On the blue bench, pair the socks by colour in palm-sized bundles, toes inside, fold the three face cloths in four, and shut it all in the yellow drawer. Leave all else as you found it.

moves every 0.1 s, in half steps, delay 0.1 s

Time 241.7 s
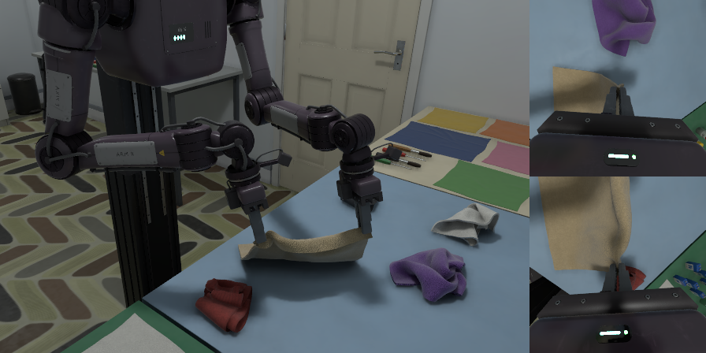C525 R500624438525596484526478406004e398585457 L556623449521597485523481405006e500582534

R536450471483474500500 L514448520484474499500
R537448470483474500500 L515448521484474499500
R538448467484476499500 L514448520483474497500
R541446467484476499500 L514448520483472497500
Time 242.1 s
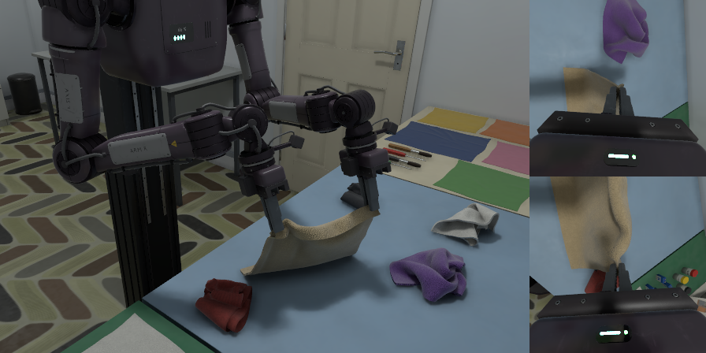C525 R508613431529593478543467416004e407586455 L559612453526594478541469414005e499583538

R542444466483476500500 L514446520484472499500
R544444465483476500500 L514446520484474499500
R545444462484476499500 L515446521486474497500
R547442463484474499500 L513444523484474499500
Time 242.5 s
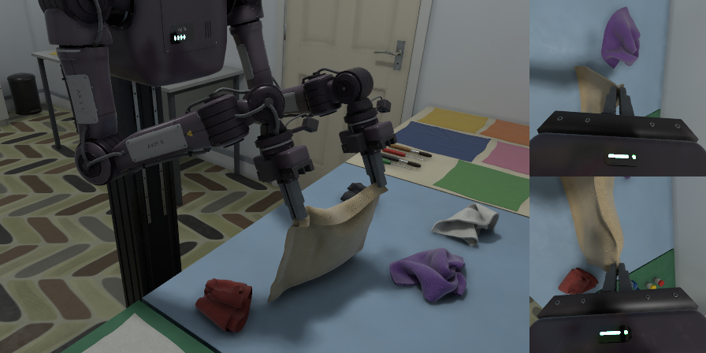C525 R518601423534590473557457430004e419586453 L562600457532591472557458429005e500584542

R549440462483474500500 L515444521483474497500e515498514
R546442464484478499500 L514450520486474497500e517496515
R527464476492486498500 L506468513492484498500e513496505
R508488494 L501488504e506498498
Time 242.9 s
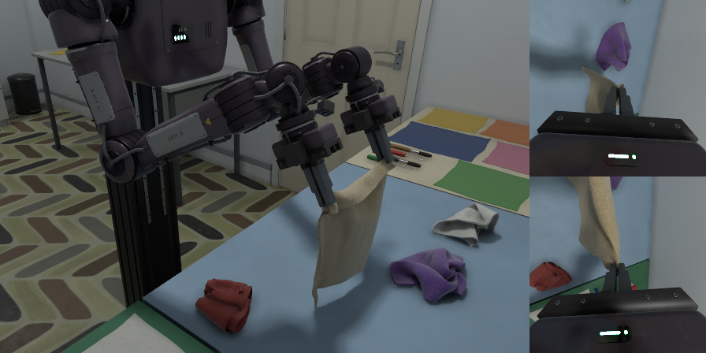C525 R529589415539587469568450446004e432583450 L566589462539587469568450446005e504583547

hold
R496496501
hold
hold
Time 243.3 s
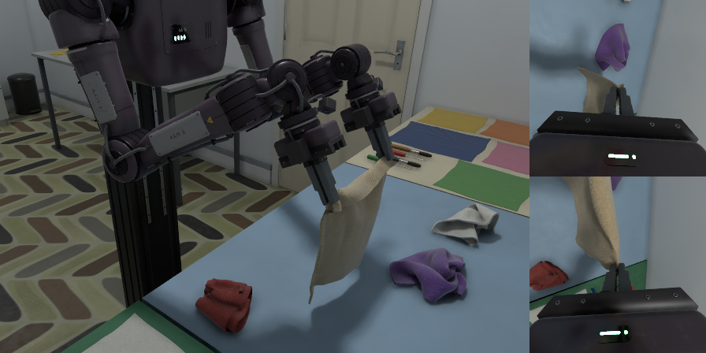C525 R529588414540587470568450447004e434583450 L565588462540587469568450447005e505583547

hold
R499500503
hold
hold
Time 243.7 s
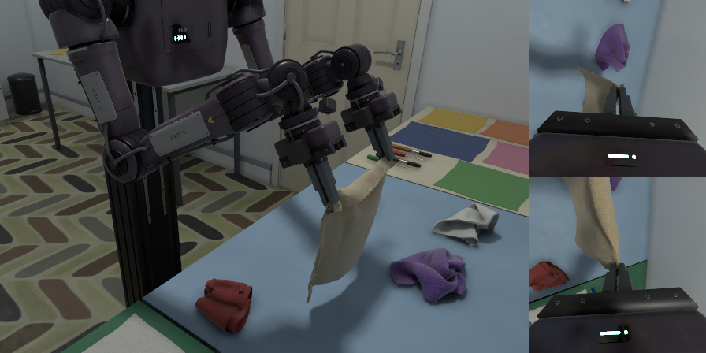C525 R529588415540587470568450447004e434583450 L566588462540587469568450447005e505583547

hold
hold
hold
hold
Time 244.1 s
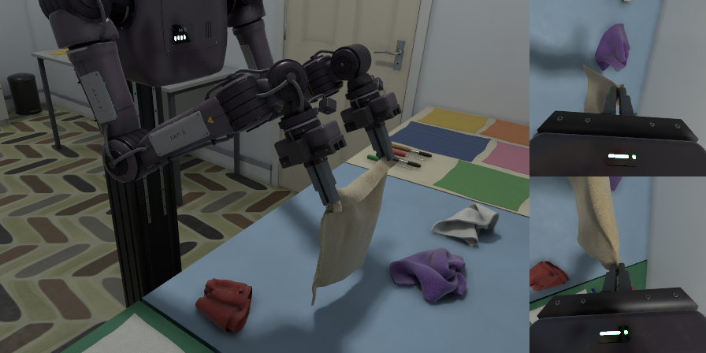C525 R529588415540587470568450447004e434583450 L566588462540587469568450447005e505583547

hold
hold
hold
hold
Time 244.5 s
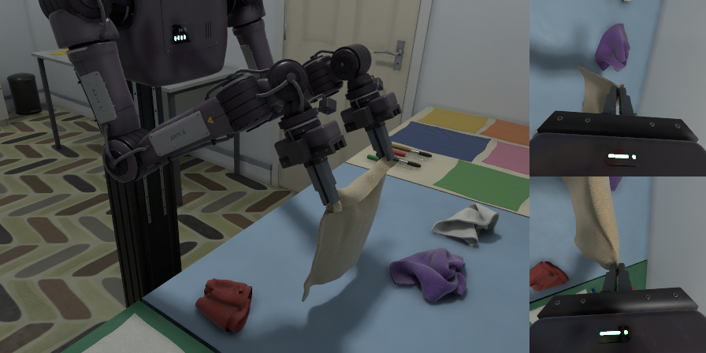C525 R529588415540587470568450447004e434583450 L566588462540587469568450447005e505583547

hold
hold
hold
hold
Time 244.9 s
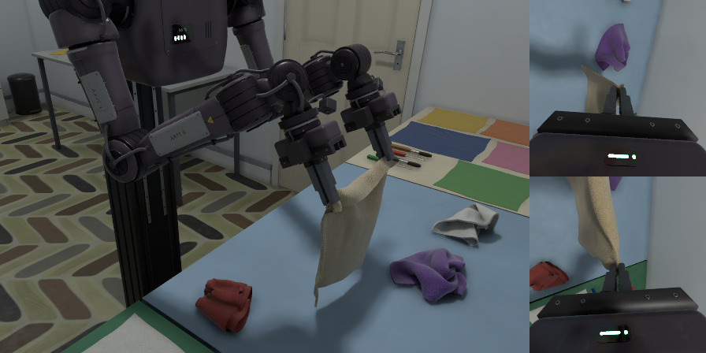C525 R529588415540587470568450447004e434583450 L566588462540587469568450447005e505583547

hold
hold
hold
hold
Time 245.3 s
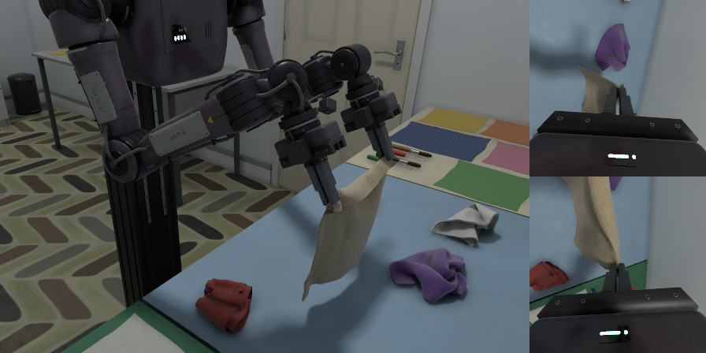C525 R529588415540587470568450447004e434583450 L566588462540587469568450447005e505583547

hold
hold
hold
hold
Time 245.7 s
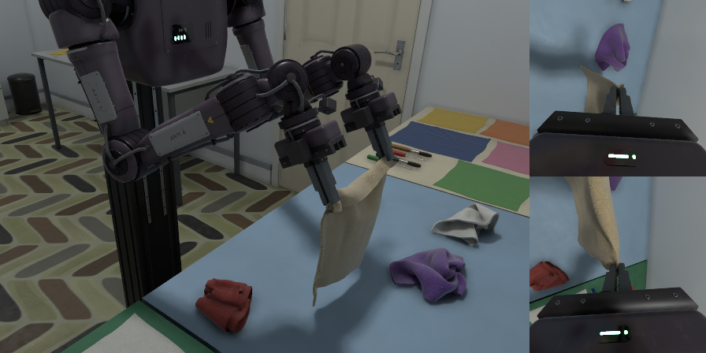C525 R529588415540587470568450447004e434583450 L566588462540587469568450447005e505583547

hold
hold
hold
hold
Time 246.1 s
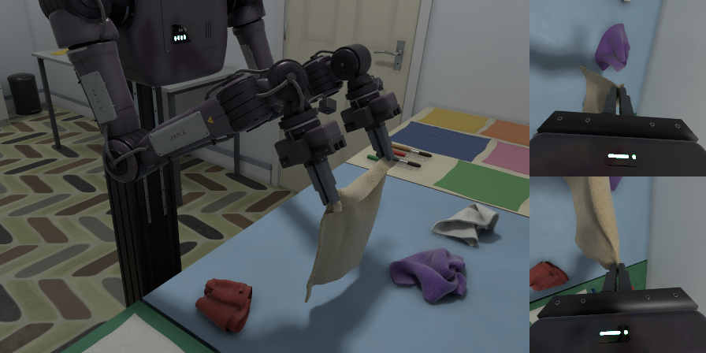C525 R529588415540587470568450447004e434583450 L566588462540587469568450447005e505583547

hold
hold
hold
hold
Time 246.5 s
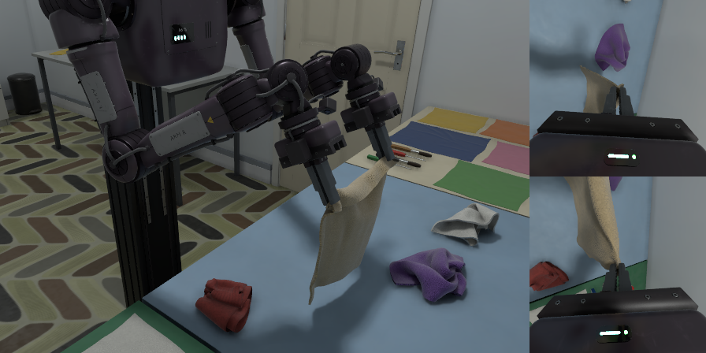C525 R529588415540587470568450447004e434583450 L566588462540587469568450447005e505583547

hold
hold
hold
hold
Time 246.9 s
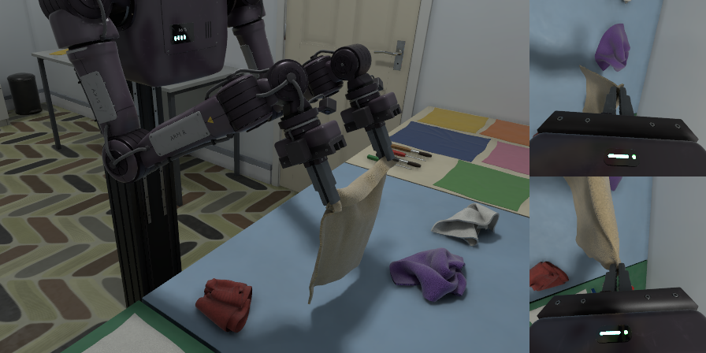C525 R529588415540587470568450447004e434583450 L566588462540587469568450447005e505583547

hold
hold
hold
hold
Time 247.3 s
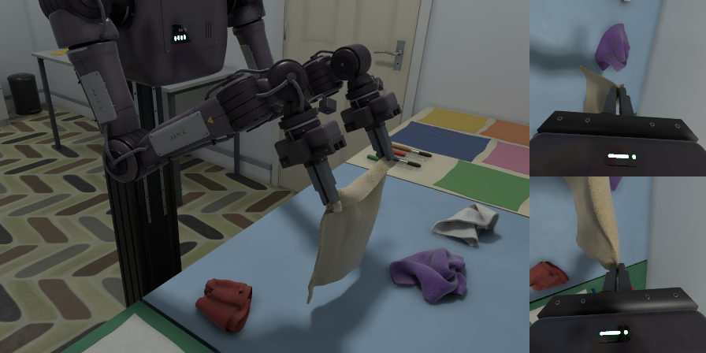C525 R529588415540587470568450447004e434583450 L566588462540587469568450447005e505583547

hold
hold
R494498499 L499498503
R493498497 L502498506
R494498495 L502498506
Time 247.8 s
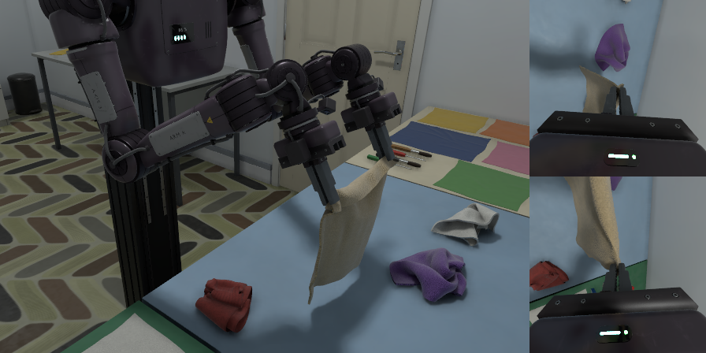C525 R529588414540587470568450447004e434583450 L566588462540587469568450447005e505583547

R494498495 L502498506
R493498497 L502498506
R493498497498500501500 L502498506
L502498506
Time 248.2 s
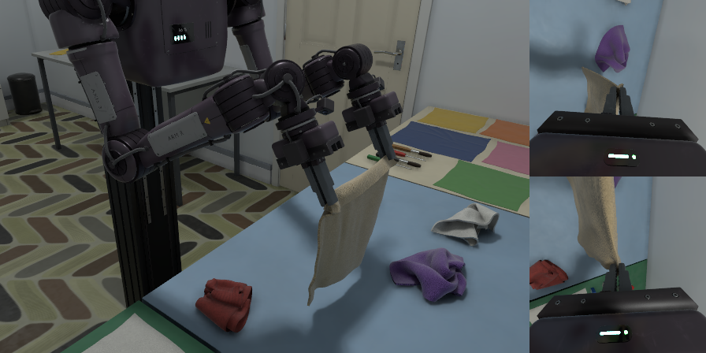C525 R528588413540587470568450447004e434583451 L567588463539587469568450447005e504583547

R496500498
hold
hold
hold
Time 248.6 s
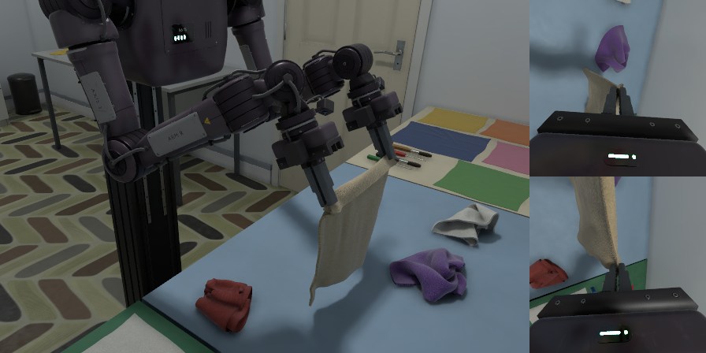C525 R528588413540587470569450447004e433583451 L567588463539587469568450447005e504583547

hold
hold
hold
hold
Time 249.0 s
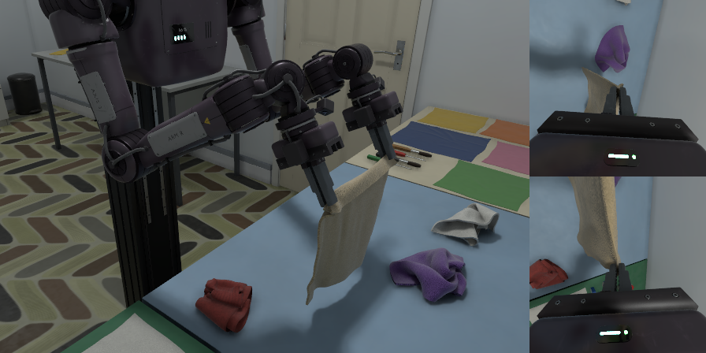C525 R528588413540587470569450447004e433583451 L567588463539587469568450447005e504583547

hold
hold
hold
hold
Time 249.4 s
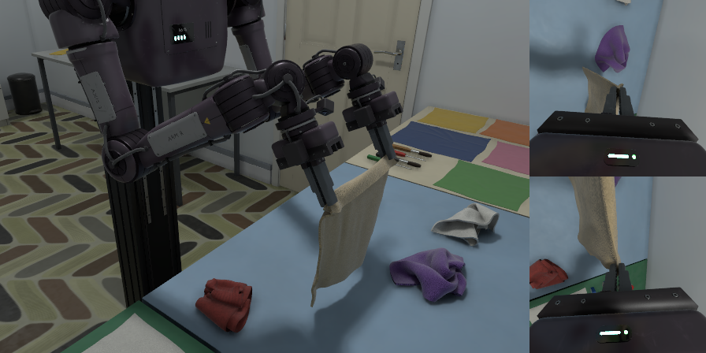C525 R528588413540587470569450447004e433583451 L567588463539587469568450447005e504583547

hold
hold
hold
hold
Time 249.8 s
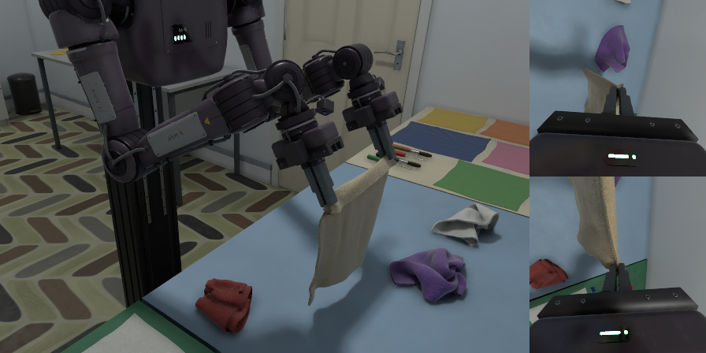C525 R528588413540587470569450447004e433583451 L567588463539587469568450447005e504583547

hold
hold
hold
hold
hold
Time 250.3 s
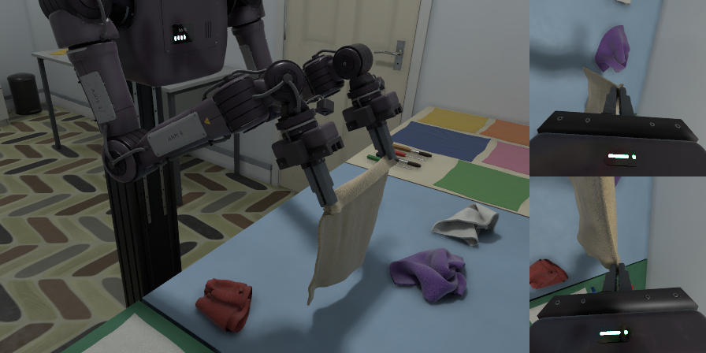C525 R528588413540587470569450447004e433583451 L567588463539587469568450447005e504583547

hold
hold
R495498496 L501498504
R494498495 L502498506
L503498508
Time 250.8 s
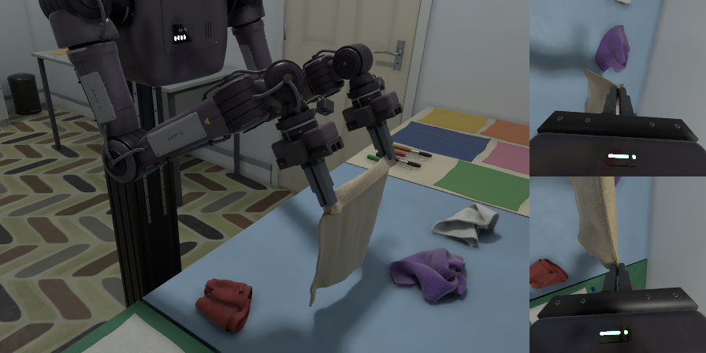C525 R528588413540587469569450447004e433583451 L567588463539587469568450447005e504583547

R492498496 L505498507
hold
L502498506
R495500496
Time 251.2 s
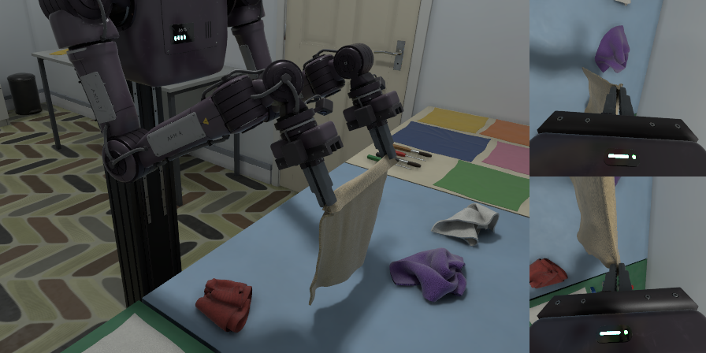C525 R528588413540586470569450448004e433583451 L567588464539587469568450447005e503583547

hold
hold
hold
hold
hold
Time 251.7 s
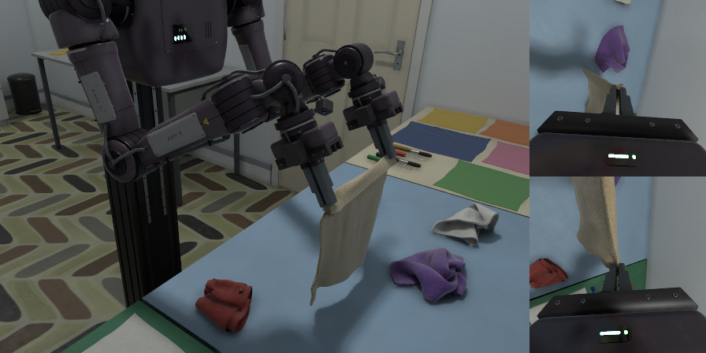C525 R528588413540587470569450447004e433583451 L567588464539587469568450447005e503583547

hold
R485516513 L490516517
R477534530501502502500 L477534530503498501500
R472538536502500503500 L472538536504498502500
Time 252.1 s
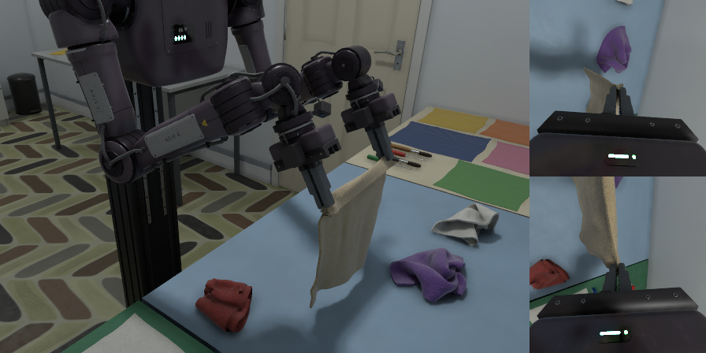C525 R526591415540587470569450447004e432583451 L566591465539587469568450447005e502584549

R472536536 L470536535
R470536535501500504500 L468536531501500502500
R468536531 L467536530502500503500
R467536530502500503500 L468534527504498502500
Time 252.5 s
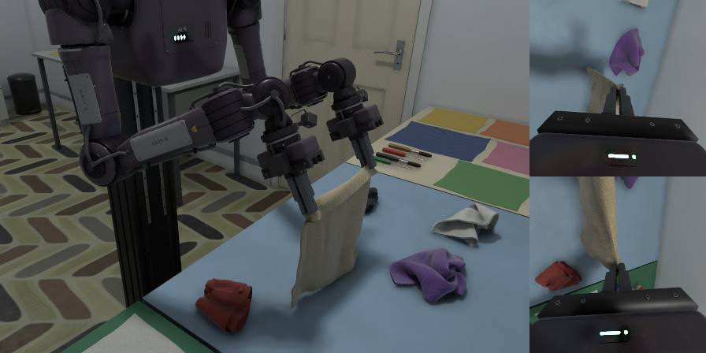C525 R520599423538588471570452447004e422585451 L559599472537588470570452446005e495586557

R465534526505500504500 L466534528505500504500
R465532526503500505500 L464532529503500505500
R463530528503500505500 L463530528503500505500
R463530528503500505500 L465530526505500504500
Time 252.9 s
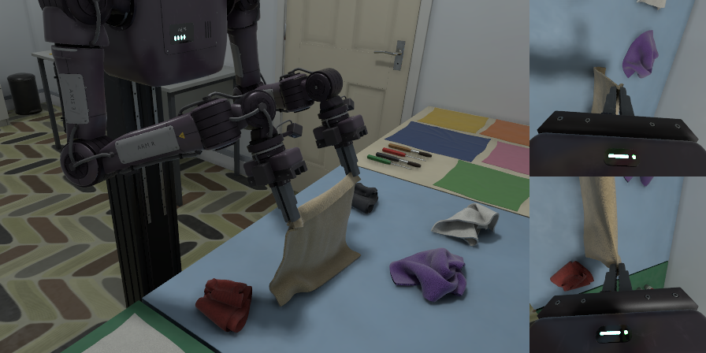C525 R513606429535590472571455445004e413586450 L551607478535590473571456445005e490586565

R463532528503500505500 L466530528502500503500
R463530528503500505500 L464530529502500503500
R463530530503500505500 L461530529505500504500
R463530530503500505500 L463528530505500504500
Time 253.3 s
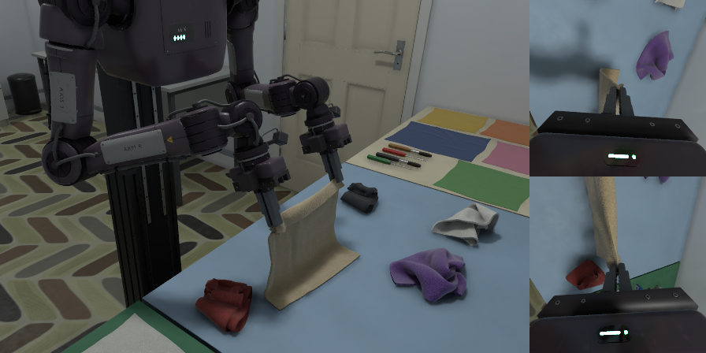C525 R505613435532591475572459444004e405585450 L543614484532591475572459444005e484585572

R461530531503498505500 L461528531503500505500
R458530531505498504500 L459530533503500505500
R457530532506500505500 L458530534503498505500
R456530535505500507500 L456530535505498507500
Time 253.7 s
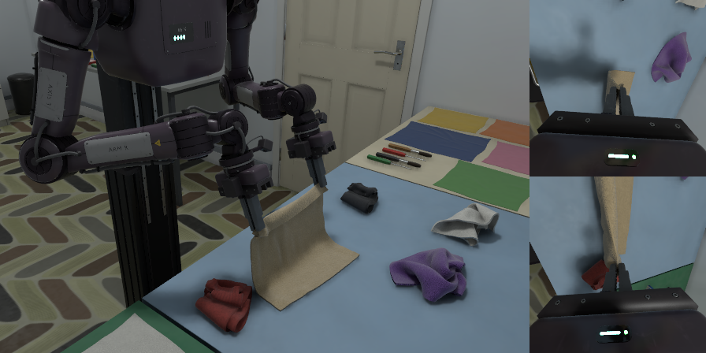C525 R496620441529593478574463443004e396583447 L535620491529593477574464443005e478582579

R454530536505500507500 L454530536506500505500
R453530537505500507500 L453530537505500504500
R451530538505500507500 L451530538503500505500
R449530539503500505500 L449530539505500507500
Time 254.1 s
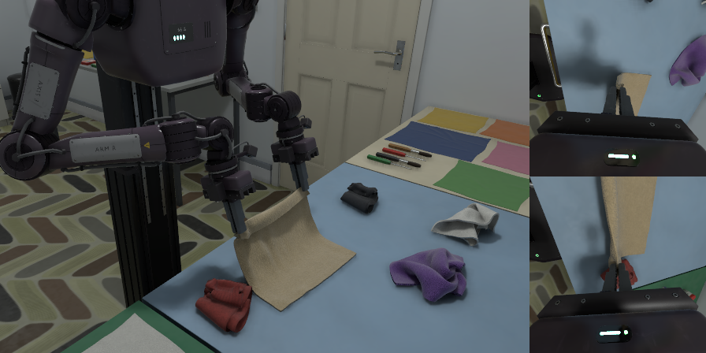C525 R486627449525595481575469442003e388580444 L525627499525595481575468442005e473578587

R451528538503500505500 L453528537503500505500
R470518520 L473516524502500503500
R490506507 L491504508
hold
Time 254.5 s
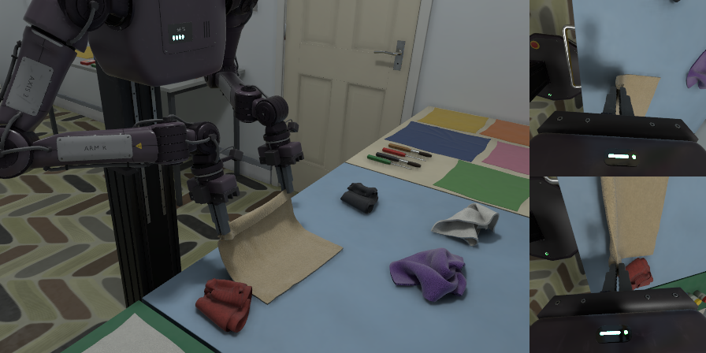C525 R478632455522596482576471442003e384575435 L517632505522596482576472442005e465574593

R499500503501500502500
hold
hold
hold
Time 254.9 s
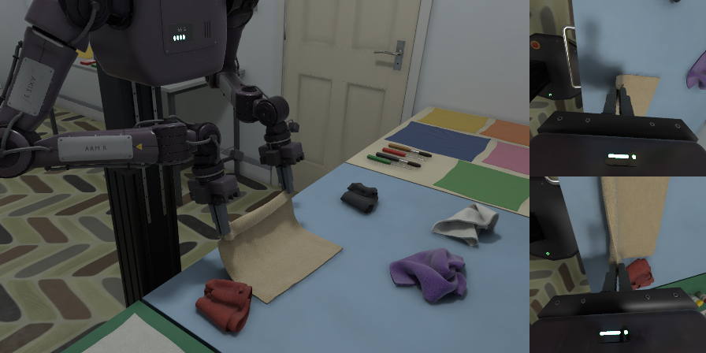C525 R478632455522596483576472441003e383575436 L517632505521596483576472442005e466574592

hold
R509508492504502502500 L516500484504504502500
R519518485506506505500 L532504466506506505500
R519524482507508507500 L539506461506506505500
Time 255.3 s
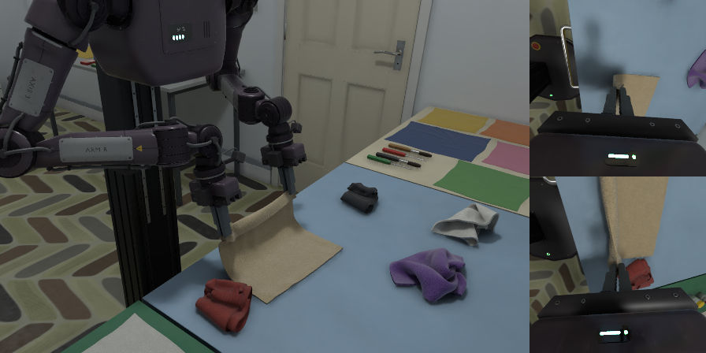C525 R480633454521597484576474440003e384577439 L519632502520597484575474440005e467576590

R518522480506508505500 L537508462506508505500
R516520482506508505500 L534508465506508505500
R518520483506508505500 L530510465506508505500
R518520483507508507500 L529514468506508505500
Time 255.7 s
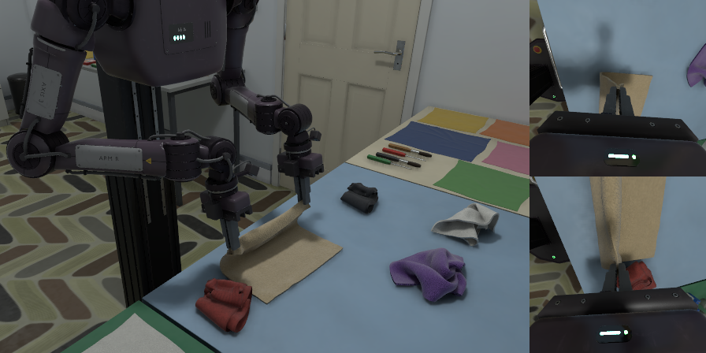C525 R484639449515598488573481434003e388582451 L528635494515598488573481434005e472583577

R519518482507508507500 L529518468506508505500
R519518482506508505500 L529522468507508507500
R518518483505508507500 L529526471506506505500
R519518485505506507500 L525528473506508505500
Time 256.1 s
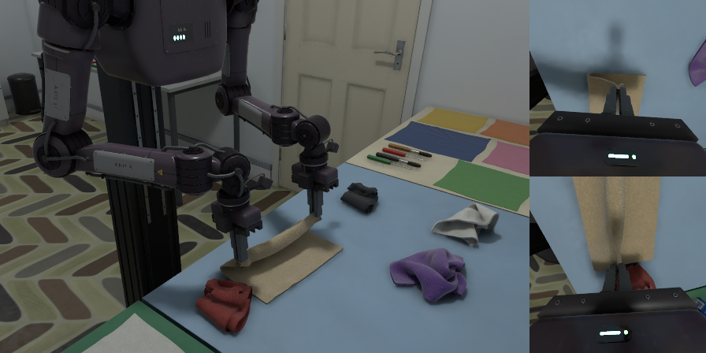C525 R489643445509599493570488429003e396585459 L535639486509599493570488429005e477586564

R517520486506506505500 L524528474505508507500
R516522484506506505500 L523530477505504507500
R514524485506504508500 L521534478506502505500
R513524487506502508500 L521536481506502505500
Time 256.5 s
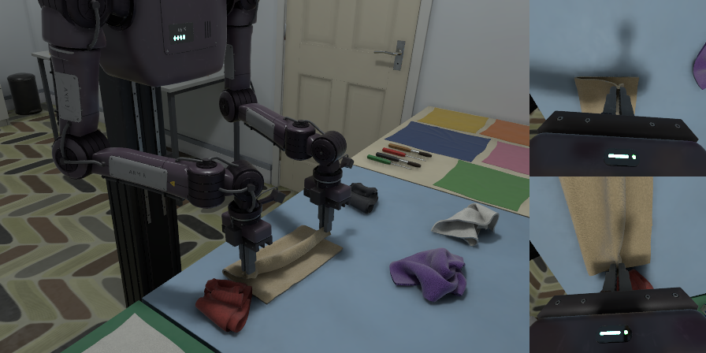C525 R493648442504600497567495426003e405587461 L540647481504600497567495426005e481587553

R511524488505502507500 L518534483505502507500
R505514494 L509520492
R500502500 L501504497
hold
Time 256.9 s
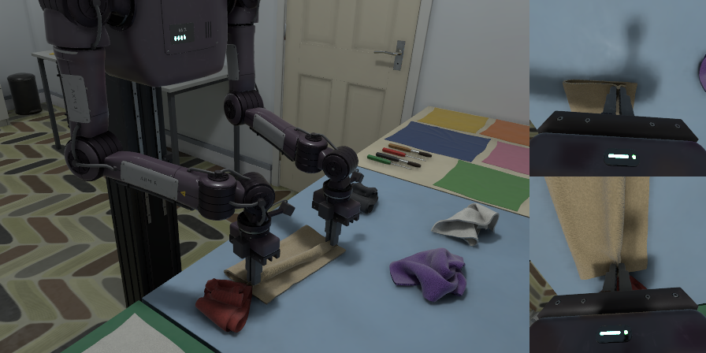C525 R495653439500600499566500425003e411587460 L544653477500600500566500425005e485586545

hold
hold
R500500500503502501500
R500504500 L500502500
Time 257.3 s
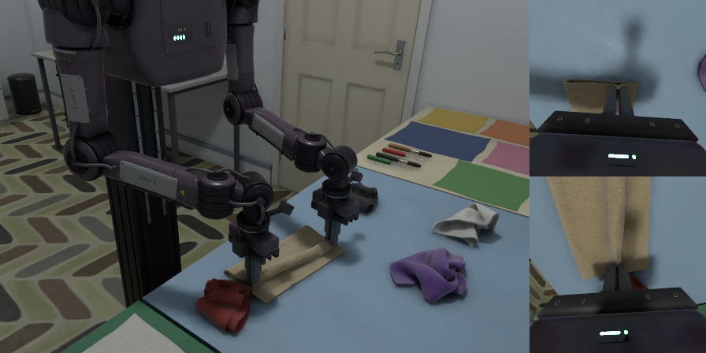C525 R495652440500600499566499425003e411587460 L543653477500600500566500425005e485586545

R498510501 L498508501
R499510498498500501510 L500510500500500500505
R503504493 L503504498
R508500490500500500524 L505500494500500500515
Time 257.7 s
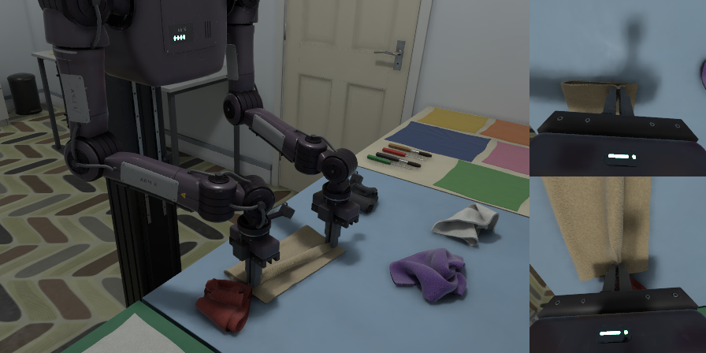C525 R495654439500600500566500425003e411587459 L544654477500600500566500425005e485586544

R510500490 L507500493
R509502492500500500538 L505500494500500500525
R509500492 L504500495
R508498490500500500523 L505500494500500500510
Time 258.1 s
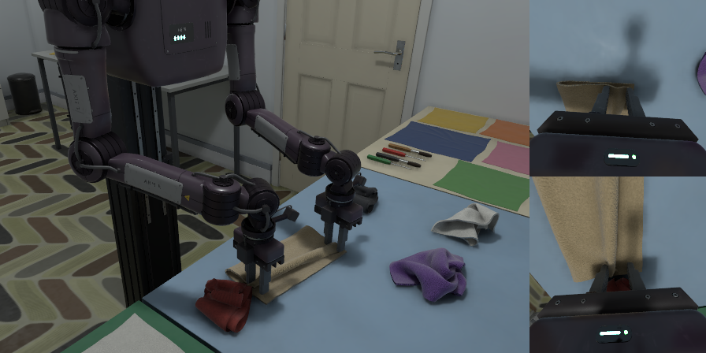C525 R498654437500600500566500425040e414587458 L545654476500600500566500425030e486586542

R506500491 L505498494
R507498493 L504496492
R509492492 L506492491
R510488490 L509488492
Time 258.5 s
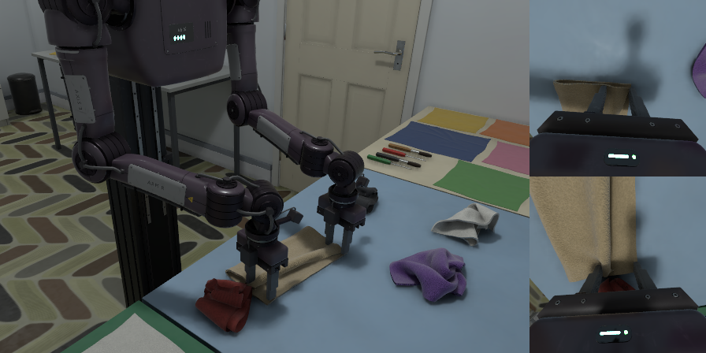C525 R500654435500600500566500425056e416587457 L547654474500600500566500425040e487586541

R509488492 L509488492
R504480495 L504482495
R499468498 L498470501
R495462503 L496460505
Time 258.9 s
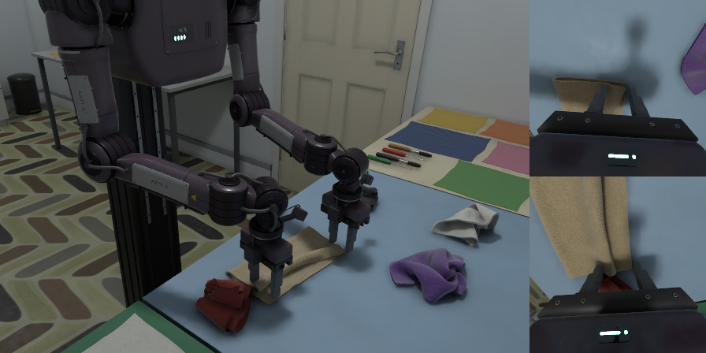C525 R501650433500600500566500425056e418587458 L548651472500600500566500425040e489585539

R495460506 L496458505
R496468505 L496470505
L497486502
hold
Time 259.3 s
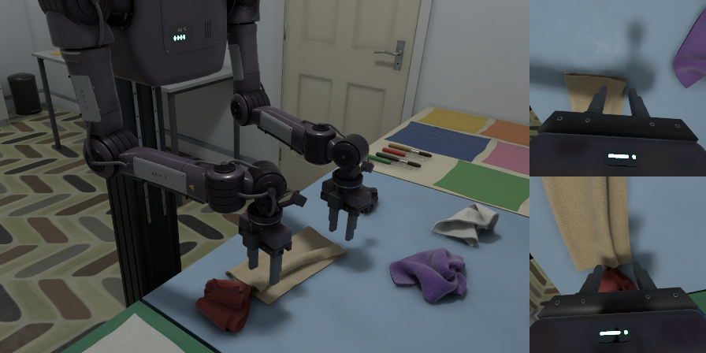C525 R501643434500600500566500425056e419587463 L548643473500600500566500425040e490586542

hold
hold
R485500527500498500496
R470504552500496500492
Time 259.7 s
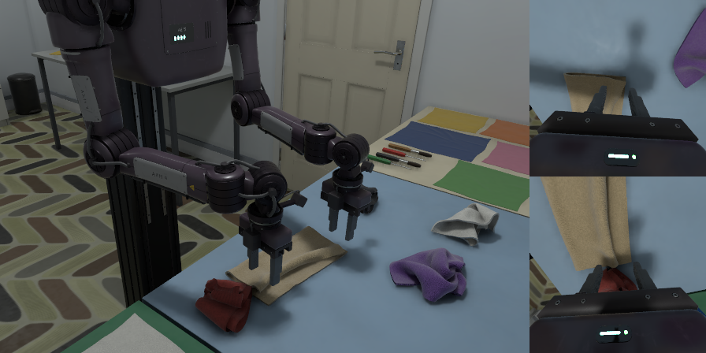C525 R500643434500600500566500425056e419587463 L548643473500600500566500425040e490586542

R470510555499496498500
R476514543499496498492
R483518528500496500500 L500500500
R488524518501496502500
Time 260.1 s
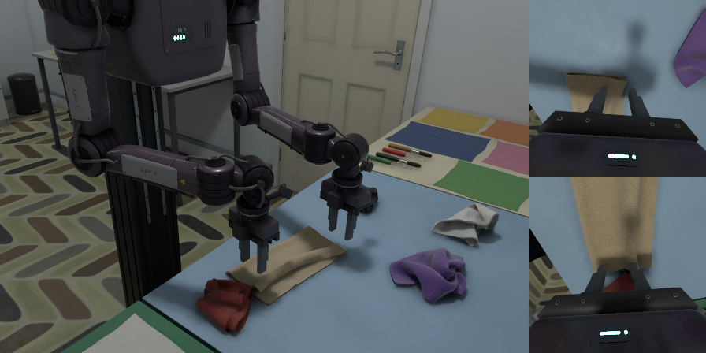C525 R494646445500600499569499427044e411587465 L548643473500600500566500425040e490586542

R494532509
R498536504
R498532501
R498524501
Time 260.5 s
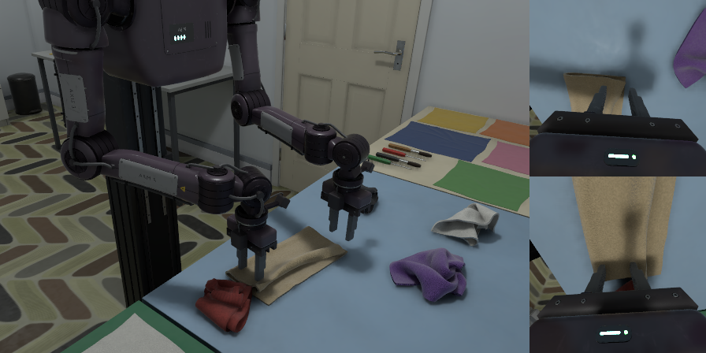C525 R494653446500600500570500428044e409587461 L548643473500600500566500425040e490586541

R500514500
R498510501
R498510501
hold
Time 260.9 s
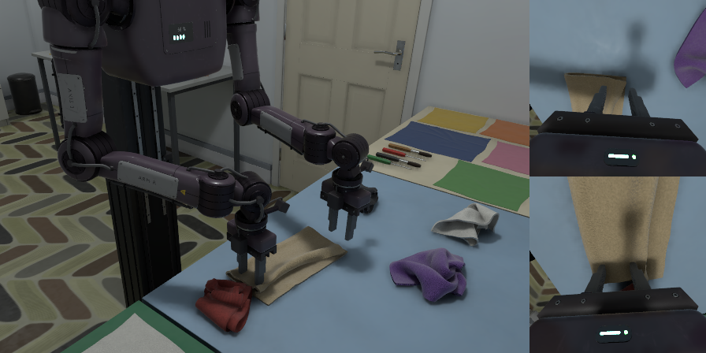C525 R494655446500600499569499428044e409587458 L548643473500600500566500425040e490585541

hold
R495510503500498500492
R493510505500498500490
R492510506
R491510508
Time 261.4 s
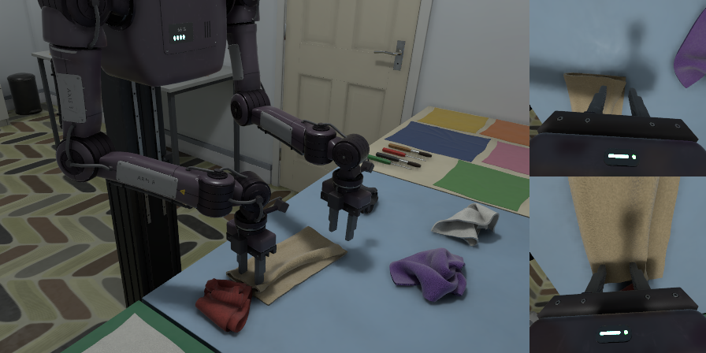C525 R494655446501600499570499429036e408587458 L548643473500600500566500425040e490585541

R490510507502500503490
R488510508502500503490
R488510508501500502495
R488510508501500502490
